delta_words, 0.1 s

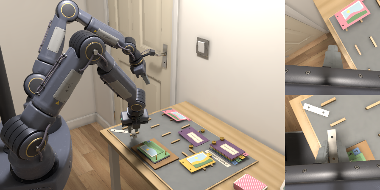R -54 723 1143, -10 89 45, 97 0 23, 18. L 15 613 1421, 38 90 20, -1 21 -98, 0. Base. Camera 805, -1 44 90, 100 2 0

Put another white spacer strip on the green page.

R right 19 up 2 near 30 cw 18 close 8 L right 0 open 1
